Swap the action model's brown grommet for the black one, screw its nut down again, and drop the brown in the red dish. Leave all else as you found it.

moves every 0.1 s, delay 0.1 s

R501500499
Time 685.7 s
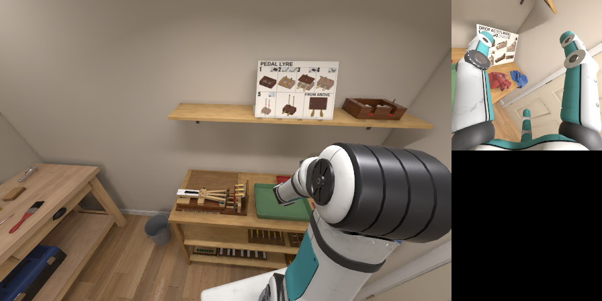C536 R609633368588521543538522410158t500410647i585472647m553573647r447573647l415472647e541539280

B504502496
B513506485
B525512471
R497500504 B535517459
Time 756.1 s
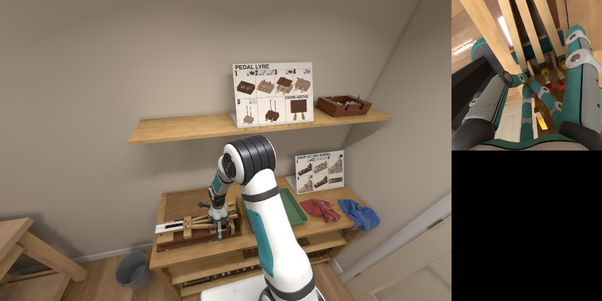C536 R490711366500600500591500541010t500488647i594470643m508511646r493511647l407470643e513561319

R501502499
R501502499
R501502499t500505497m497498499
R501502499
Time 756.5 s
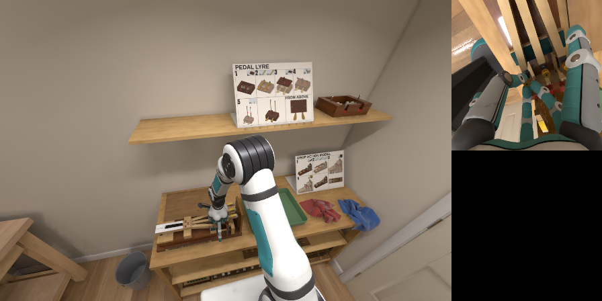C536 R489712366500600499591500541010t500488647i594470643m508511646r493511647l407470643e512561320

R502502499
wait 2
Rt500504498m498498499r503497498
Rt500501499m499499499r501499499
Rt500499500m500501500r500501500
Rm500501500
Rt500499500m501501500r499501500
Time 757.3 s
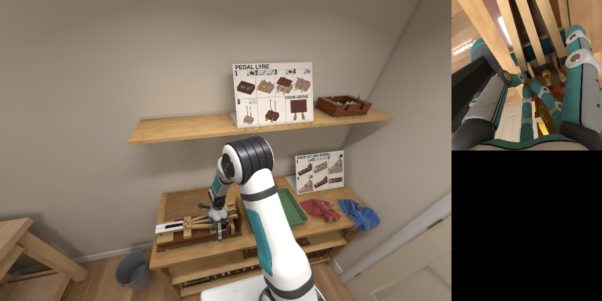C536 R490713366500600499591500541013t500486647i594470643m509513647r492512647l407470643e512562320

Rm501501500r499501500
Rt500499500m501501500r499501500
Rr499501500
R501499499501501499500t500499500i503499498l496499498
R500500499502504495500i511496493l489497494
R498500499503507490500t500499500i513496491l485495490
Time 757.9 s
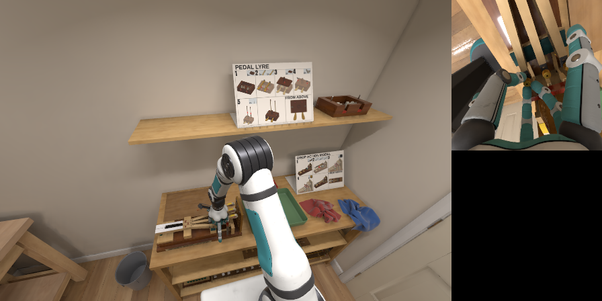C536 R490713366503600501592497538015t500485647i598469641m509513647r491513647l402468641e511562320

R493500498503509487500i511496492l488496491
R491500497504510487500i508497493l491497493
R499500494504511492500i506498495m500499499
R508499493503510497500r501497499
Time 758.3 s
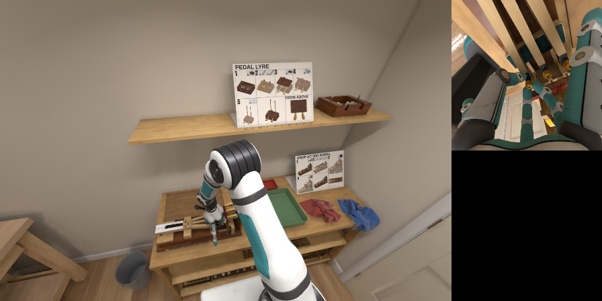C536 R488713365520598504595480524020t500484647i609465633m512516648r490515648l389464631e505564319

R513499499502506500500i504499497m497496498
R511499507i502499498m495497498
R501499510m498498499
R493500509m499500500
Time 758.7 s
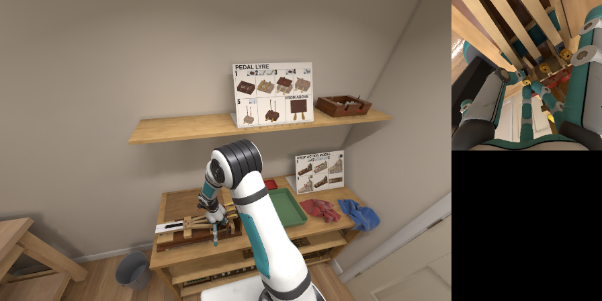C536 R491713367520598505596479519017t500482648i612464630m509512646r491513647l388464630e506564320

R490500500t500504499m501501501
R492499491t500501499m501501500l500500499
R501498488
R509499490r500495498
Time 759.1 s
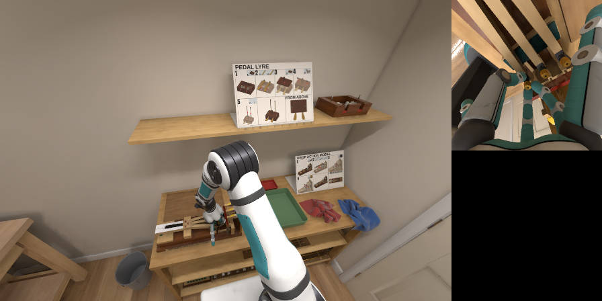C536 R488713365520598505596479519019t500485646i612464630m512514647r490515648l389464631e504564318

R512499498m497498499r500496498
R510499507r500499499l499500500
R501499511l500500501
R493500509t500502500l500500501
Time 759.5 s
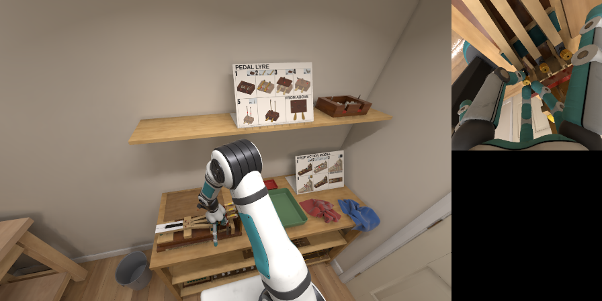C536 R491713367520598504596479519017t500482647i612464630m509512647r491512646l387464629e506564320

R491500500
R493499490t500501500
R500498487l499499499
R508499490l498499498
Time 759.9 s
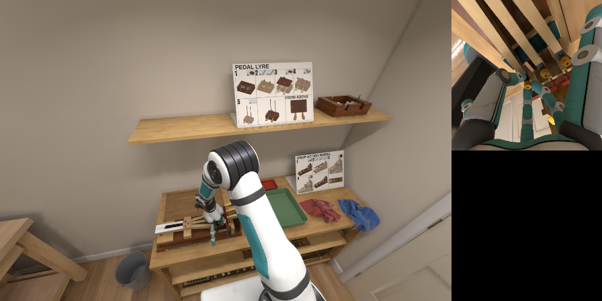C536 R488713365520598505596479519019t500484647i612464630m512514648r490515647l389464631e504564318

R512499498r501497499
R511499507m495498498r500499500l499500499
R502499511m498499499
R493500509
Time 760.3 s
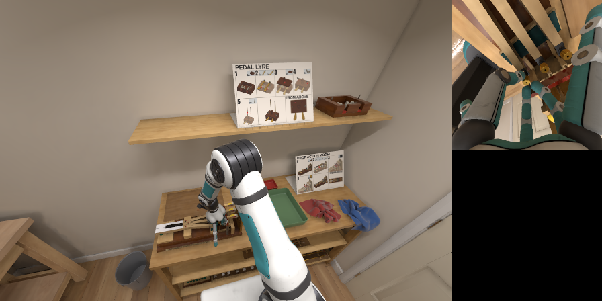C536 R491713367520598505596479519017t500482648i612464630m509513647r490513646l388463629e506564320

R490500500
R492499490m501500500
R501499487
R509499490r501495498
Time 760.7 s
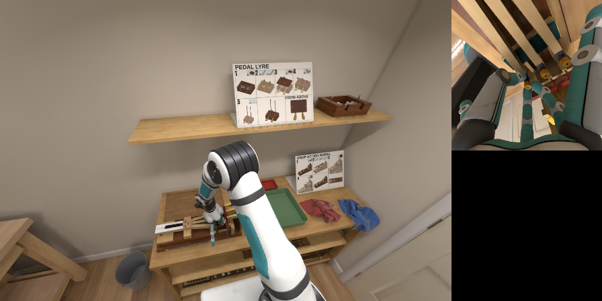C536 R488713365520598505596479519019t500484647i612464630m512514648r490515648l387463629e504564319

R512499498m497499499
R510499507m495498499r501499500
R502499511
R494500509m499500500r500501500
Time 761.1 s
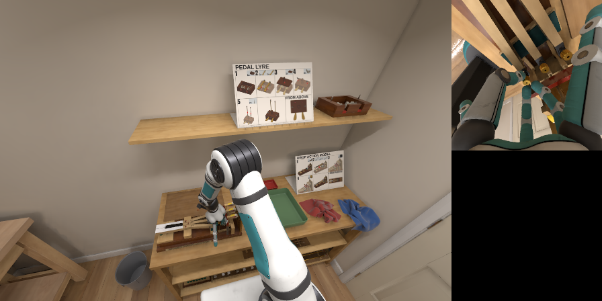C536 R491713367520598504596479519017t500482648i612464630m509513647r491512647l387463629e506564320

R491500500
R492499490m501500500
R500498487r500498499
R508499490r500495499
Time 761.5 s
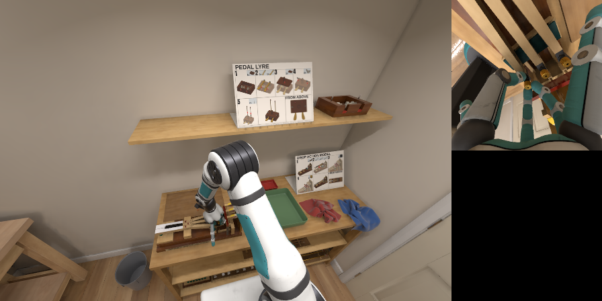C536 R488713365520598505596479519019t500484647i612464630m512514648r490515647l387463629e504564318

R513499499m497498498r501496499
R511499507m495498498r500499500
R502499510i501500499m498499499
R493500508
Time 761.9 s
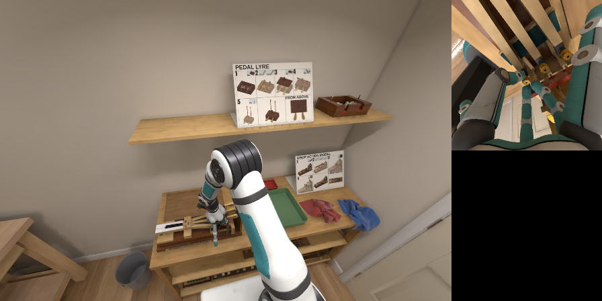C536 R491713367520598504596479519017t500482648i612464630m509513647r491512647l387463629e506564320

R490500500
R492499491
R501498488i502499498
R509499490r501495498
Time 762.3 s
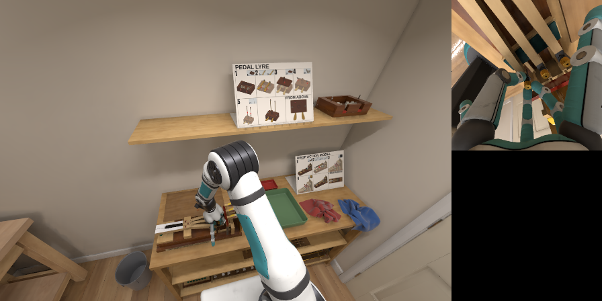C536 R488713365520598505596479519019t500484647i611464631m512514648r490515648l387463629e504564319

R512500498
R510499507r501499499
R502499511
R494499508
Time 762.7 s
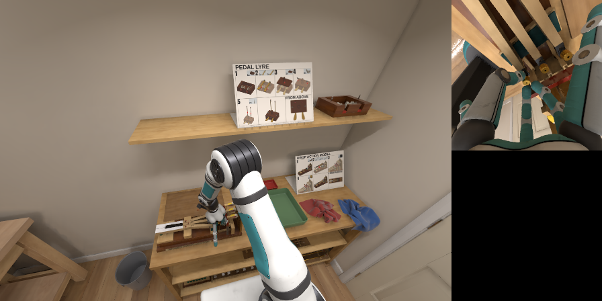C536 R491713367520598505596479519017t500482648i613463629m509513647r491512646l387463629e506564320

R491500500
R492499491
R500499488
R508499490
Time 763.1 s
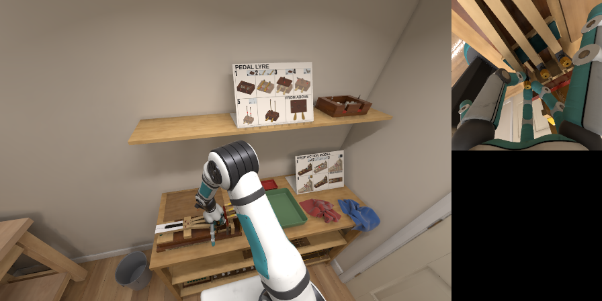C536 R488714365520598505596479519019t500484647i613463629m512514648r490515647l387463629e504564319

R512499498r500496499
R511499507r500499500
R502499510
R493500508
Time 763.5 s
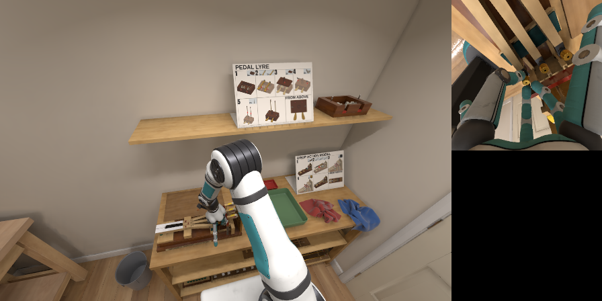C536 R491713367520598504596479519017t500482648i613463629m509513647r491512646l387463629e506564320

R491500500
R492499491
R500498488
R508499490
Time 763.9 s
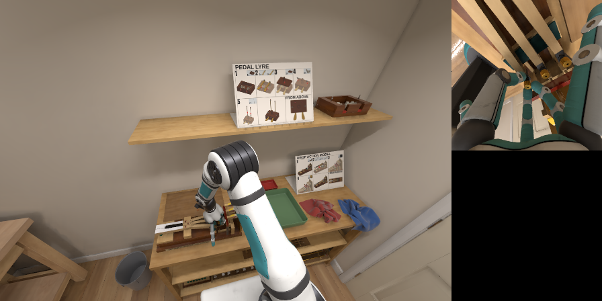C536 R488714365520598505596479519019t500484647i613463629m512514648r490515648l387463629e504564319

R513499498r501496498
R511499507r500499499
R502499511
R493500508
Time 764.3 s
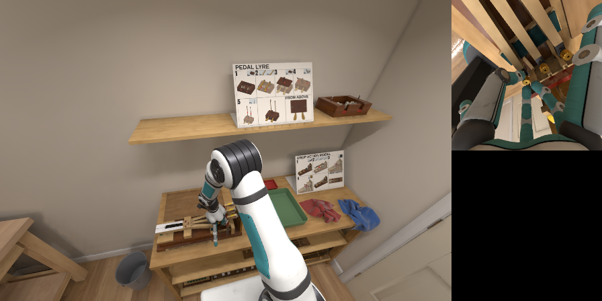C536 R491713367520598505596479519017t500482648i613463629m509513647r491512646l387463629e506564320

R491500500r500501501
R492499491
R500499488
R508499489r501495498
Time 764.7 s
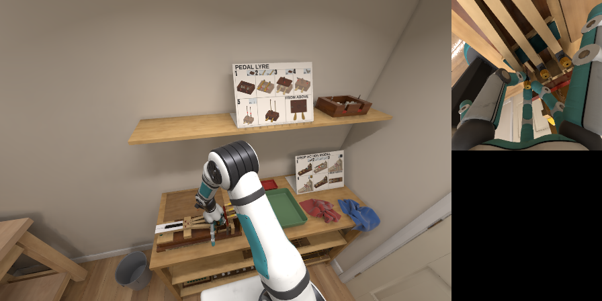C536 R488714365520598505596479519019t500484647i613463629m512514648r490516648l387463629e504564319

R509499492
Rr500499499
Rm497497498
Rm497497498
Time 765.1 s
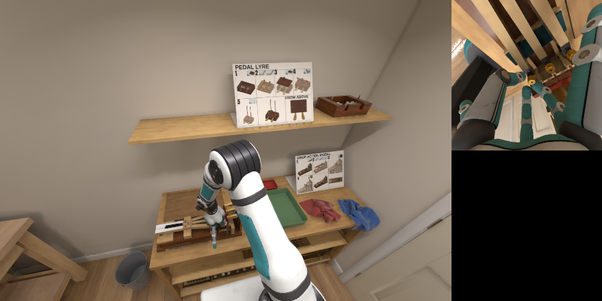C536 R490714363520598505596479519016t500484647i613463629m509514647r491513646l387463629e505564318

R502499500
R505499505
R507499510m499497499
R501500511m500499500
R494500508m501500501
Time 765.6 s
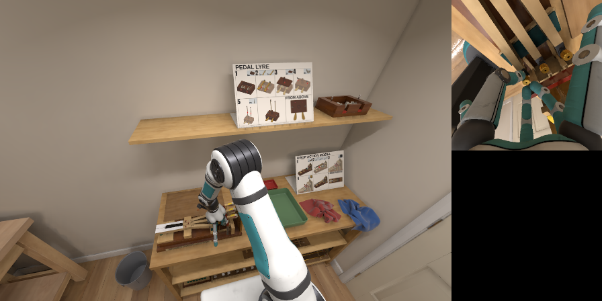C536 R491714367520598504596479519016t500482648i613463629m508512646r491513646l387463629e506564320

R491500500m502501501
R492499491
R500498487
R508498490r501496499
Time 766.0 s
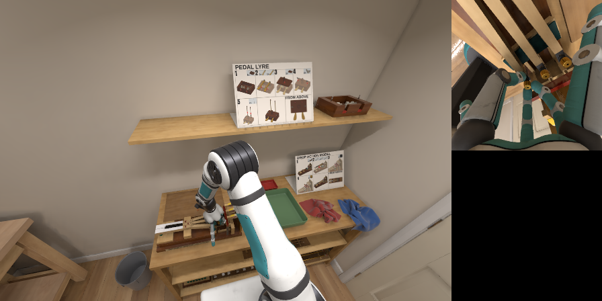C536 R488714365520598505596479519019t500484647i613463629m512514648r490515647l387463629e504564319

R512499498m497499499
R511500507m495498498
R502500511
R494500509m499500500
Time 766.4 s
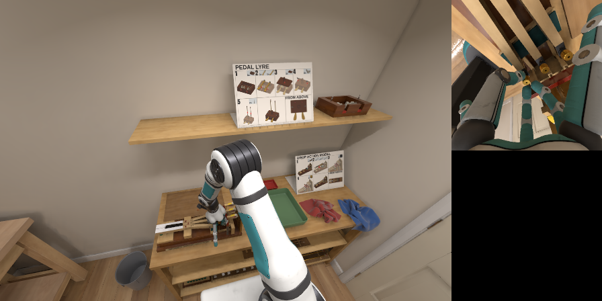C536 R491714367520598505596480519017t500482648i613463629m509513647r491513646l387463629e506564320

R491500500
R492499491m501500500
R500498487
R508498490
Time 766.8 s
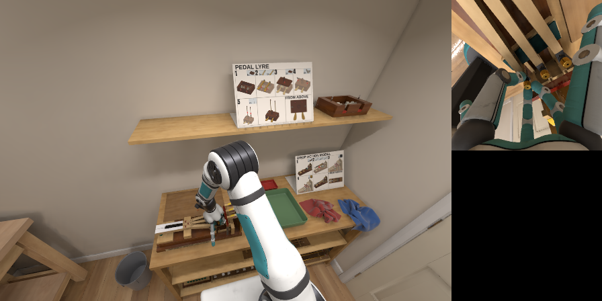C536 R488714365520598505596479519019t500484647i613463629m512514648r490515648l387463629e504565319

R512499498r500497499
R511499507m496498498
R502499511m498499499
R493500509r501500500
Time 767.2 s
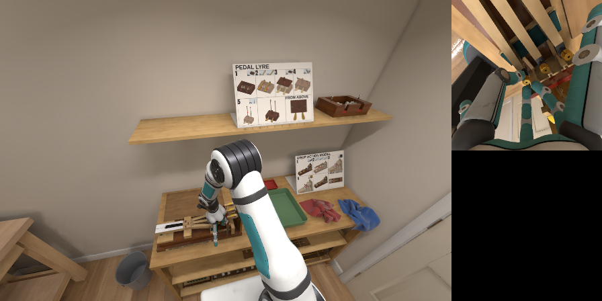C536 R491714367520598505596480519018t500481648i613463629m509513646r490512647l387463629e506564320

R490500500
R492499491
R501499487r500498499
R509499490r500495498
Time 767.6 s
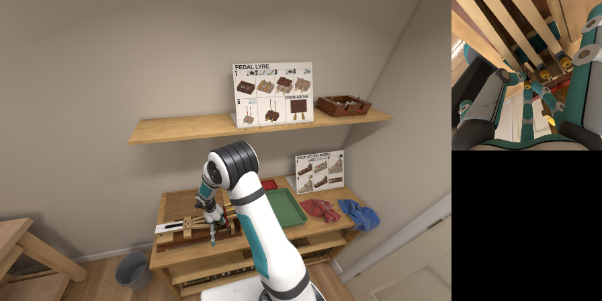C536 R488714365520598505596479519019t500484647i613463629m512514647r491515648l387463629e504565319

R512499498
R510499507
R502499511r500500499
R494499509r500501500
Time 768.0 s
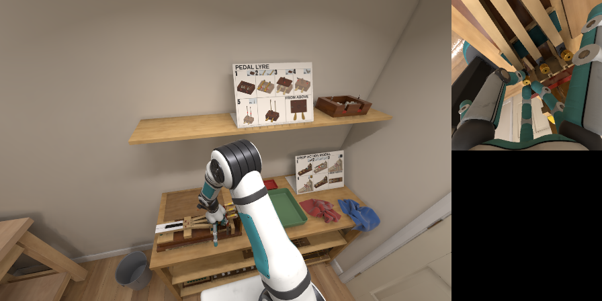C536 R491714367520598505596479519017t500482648i613463629m509513646r491512646l387463629e506564320

R491500500r500501500
R492499491
R500499487r500498500
R508499490r500495499
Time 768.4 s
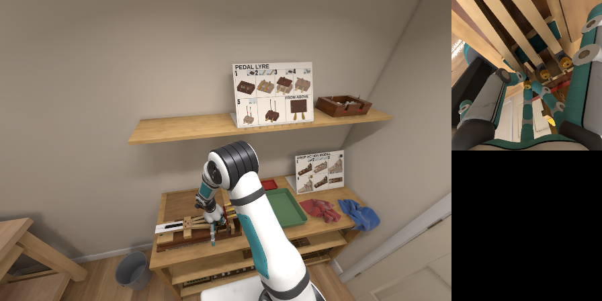C536 R488714365520598505596479519019t500484647i613463629m512514647r490515647l387463629e504565319

R512499498
R511499507r500499500
R502499511
R494500509
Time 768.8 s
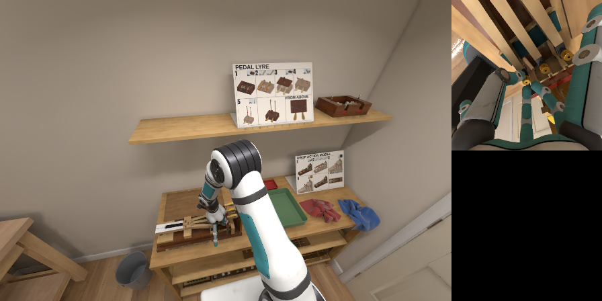C536 R491714367520598505596480519017t500481648i613463629m509513646r491512647l387463629e506564320

R491500500
R492499490
R500498487
R508499490r500496498
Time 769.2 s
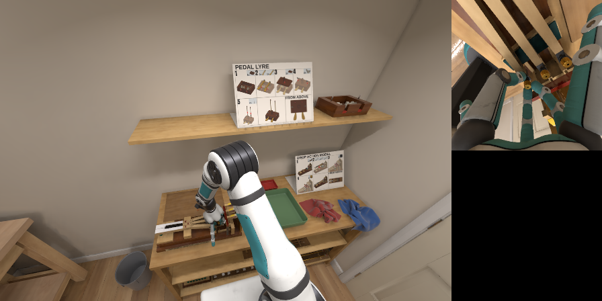C536 R488714365520598505596479519019t500484647i613463629m512514648r490515648l387463629e504564319

R513500499
R511499507
R502499510
R493499509
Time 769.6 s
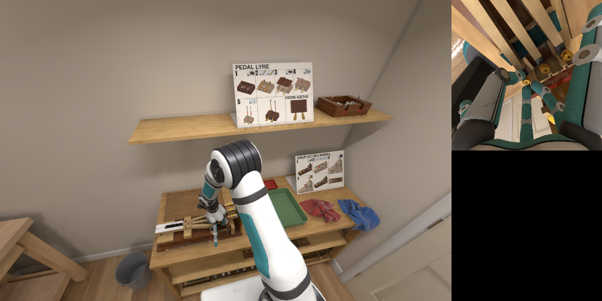C536 R491714367520598505596480519017t500481648i613463629m509513646r491512646l387463629e506565320

R491500500t500504498
R492499491
R500499488t500500499
R508499490t500499500r501496499
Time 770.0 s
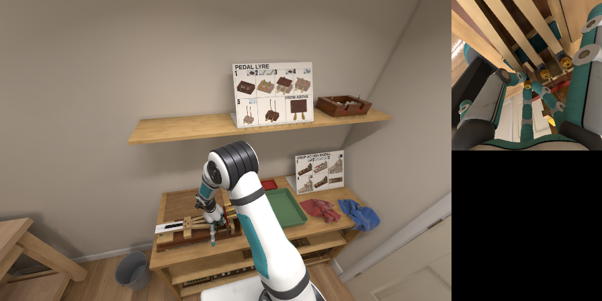C536 R488714365520598505596479519018t500485646i613463629m512514647r490515647l387463629e504565319

R513499498
R511499507m496498499r501499500
R502499511m498499500
R493500509m500499500
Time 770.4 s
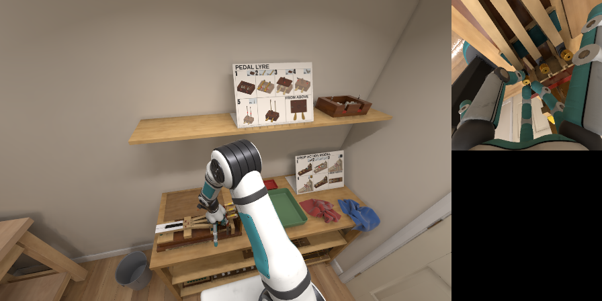C536 R491714367520598505596480519017t500481647i613463629m509513647r491512647l387463629e506565320

R490500500t500504499r500501500
R492499490t500502500
R501498487r500498499
R509499490r500495498
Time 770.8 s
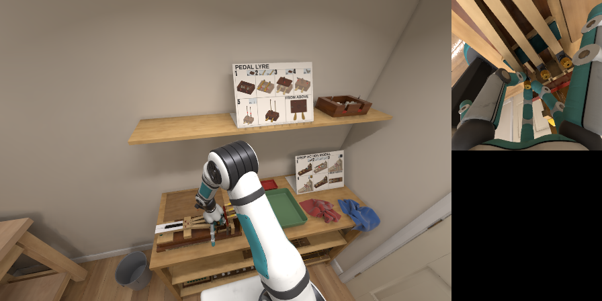C536 R488714365520598505596479519018t500485647i613463629m512513648r490515648l387463629e504565319

R512499498t500499500m497499499
R510499507m496499498r500499500
R502499511
R494500509t500502499
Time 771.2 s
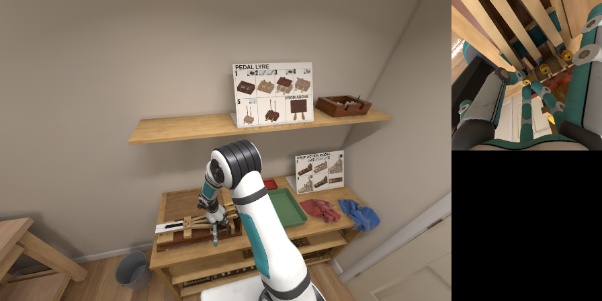C536 R491714367520598504596479519017t500481648i613463629m509513646r491513647l387463629e506565320

R491500500t500504499
R492499491
R500499487t500501500m501500501
R508499490500499500500t500499500r500495498
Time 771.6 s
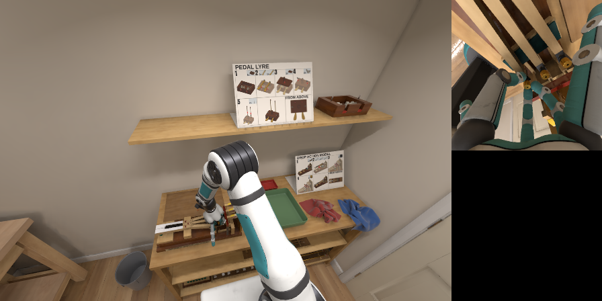C536 R488714365520598505596479519018t500485647i613463629m512514647r490515648l387463629e504565319

R513499498498492500500t500499500m497499499
R511499506496485500500m496498498
R503499506496481499500m498499499
R495499502497482499500r500501500
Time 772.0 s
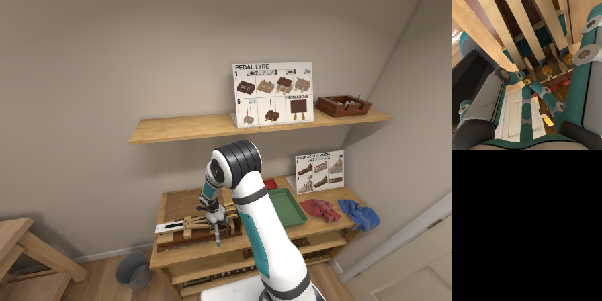C536 R491714366520598504591480537017t500482648i613463629m509513646r491512646l387463629e506564320

R495500500498489500500t500503499
R498499499499496500500
R501499499
hold
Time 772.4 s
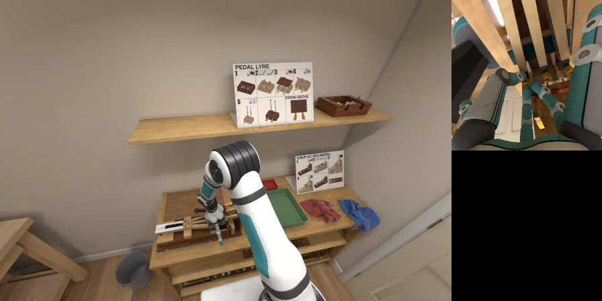C536 R489714366520598504586480547016t500484647i613463629m509513646r491513646l387463629e505565320

Rt500502500m500499500r501499500
R501499499t500505500m498496500r502496500
Rt500505500
Rt500500499m497496500r503496500
Rt500505497i499500500m498497498r502497498l501500500
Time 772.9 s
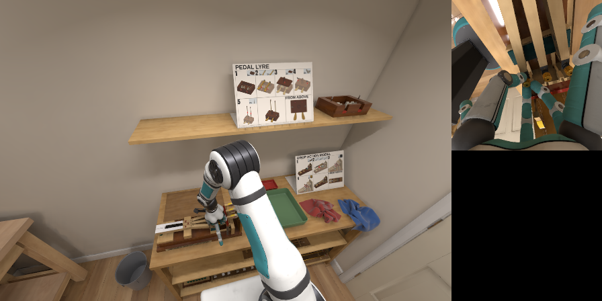C536 R489714366520598504586480546012t500487648i613463629m508511647r492511647l387463629e505565320

Rt500513493i497501503m494491494r506492494l504501504
Rt500519488i495502505m491487489r509487489l506502505
Rt500520488i494502505m490486489r510487490l506502505
Ri493502506l508503506
